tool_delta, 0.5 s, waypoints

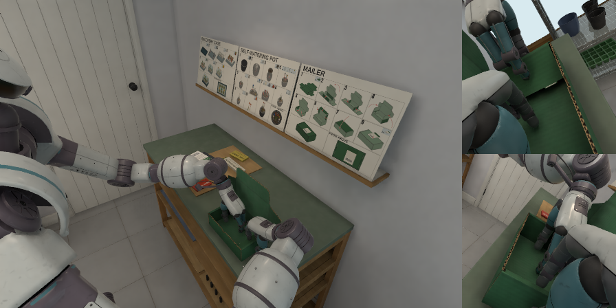R 81 808 620, -11 98 18, -52 -22 83, 16, tips 22 34 154, 23 87 155, 9 55 93. L 2 842 743, 1 100 0, -71 0 70, 40, tips 22 -17 153, 21 -100 155, 8 -54 93. Base. Camera 866, 0 55 84, 100 1 0

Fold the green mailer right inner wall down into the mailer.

R496496507501500500493t500506499i500498500m500500500 L501501515499500499501t502500500i500497500m500500500 B500500500
